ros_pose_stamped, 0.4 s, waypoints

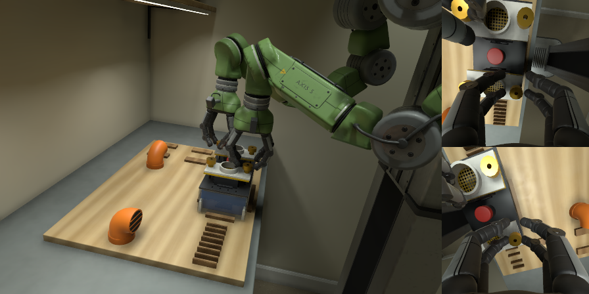R 406 -45 157, 3 10 -99, 96 -27 0, 16, tips 18 -16 147, 18 16 147, -18 17 147, -18 -18 147. L 311 46 159, 1 -14 -99, -100 -8 0, 33, tips 19 25 147, 18 -25 147, -18 -25 147, -18 25 147. Base. Camera 277 735 473, 14 -91 -39, -98 -19 10
right_pose: {position: {x: 0.4064, y: -0.0449, z: 0.1569}, orientation: {x: -0.796, y: -0.602, z: -0.042, w: 0.032}}
right_gripper: {position: 0.0158}
right_thumb: {thumb_x: 0.0184, thumb_y: -0.0159, thumb_z: 0.1468}
right_index: {index_x: 0.0184, index_y: 0.0159, index_z: 0.1468}
right_middle: {middle_x: -0.0184, middle_y: 0.0169, middle_z: 0.1467}
right_ring: {ring_x: -0.0184, ring_y: -0.0182, ring_z: 0.1470}
left_pose: {position: {x: 0.3106, y: 0.0461, z: 0.1588}, orientation: {x: 0.733, y: -0.677, z: 0.050, w: 0.048}}
left_gripper: {position: 0.0330}
left_thumb: {thumb_x: 0.0186, thumb_y: 0.0245, thumb_z: 0.1465}
left_index: {index_x: 0.0184, index_y: -0.0245, index_z: 0.1470}
left_middle: {middle_x: -0.0184, middle_y: -0.0248, middle_z: 0.1469}
left_ring: {ring_x: -0.0184, ring_y: 0.0247, ring_z: 0.1467}
base: {forward: 0.0000, left: 0.0000, turn_left: 0.000}

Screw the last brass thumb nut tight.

right_pose: {position: {x: 0.4069, y: -0.0443, z: 0.1574}, orientation: {x: -0.796, y: -0.603, z: -0.043, w: 0.032}}
right_gripper: {position: 0.0202}
right_thumb: {thumb_x: 0.0184, thumb_y: -0.0189, thumb_z: 0.1468}
right_index: {index_x: 0.0184, index_y: 0.0189, index_z: 0.1468}
right_middle: {middle_x: -0.0184, middle_y: 0.0069, middle_z: 0.1428}
right_ring: {ring_x: -0.0184, ring_y: -0.0040, ring_z: 0.1420}
left_pose: {position: {x: 0.3104, y: 0.0469, z: 0.1591}, orientation: {x: 0.733, y: -0.676, z: 0.050, w: 0.048}}
left_gripper: {position: 0.0281}
left_thumb: {thumb_x: 0.0185, thumb_y: 0.0215, thumb_z: 0.1465}
left_index: {index_x: 0.0184, index_y: -0.0205, index_z: 0.1470}
left_middle: {middle_x: -0.0184, middle_y: -0.0242, middle_z: 0.1467}
left_ring: {ring_x: -0.0184, ring_y: 0.0217, ring_z: 0.1467}
base: {forward: 0.0001, left: 0.0000, turn_left: 0.000}
